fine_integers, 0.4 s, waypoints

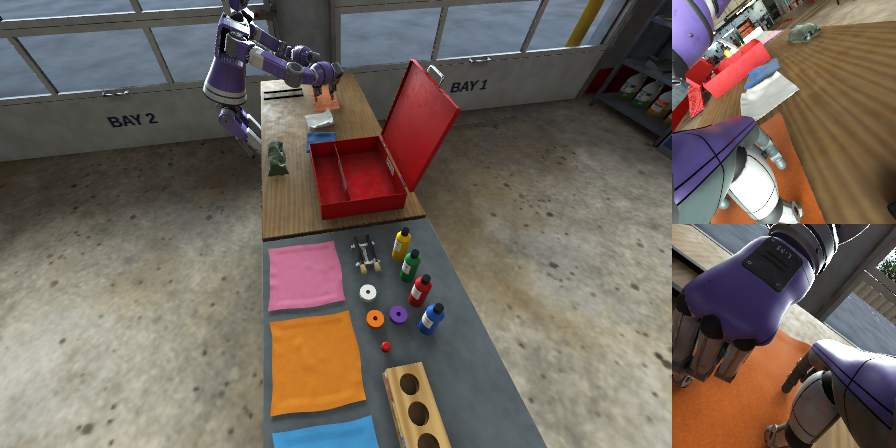R 549 -56 876, 0 3 -100, 1 100 3, 27, tips 15 17 124, 15 76 125, 6 43 74, -10 40 66. L 445 -56 877, 0 -3 -100, 1 100 -3, 27, tips 14 -18 124, 15 -76 125, 6 -43 75, -10 -41 66. Base. Camera 262 -1851 1734, 10 64 -76, 98 -18 -2
54887,-5649,87633,-205,-31405,-441,2706,1518,1739,12429,1510,7576,12540,643,4314,7404,-1019,3995,6608,44547,-5641,87651,-95,-31368,511,2711,1447,-1761,12425,1500,-7604,12539,638,-4340,7460,-1021,-4059,6570,0,0,0

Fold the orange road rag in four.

54886,-5629,87176,-220,-31402,-432,1726,1522,2310,12375,1510,7027,12490,640,4318,7364,-1031,4013,6574,44530,-5661,87220,-92,-31384,500,1275,1576,-2949,12266,1651,-6477,12389,638,-4340,7210,-1021,-4059,6370,1,13,1
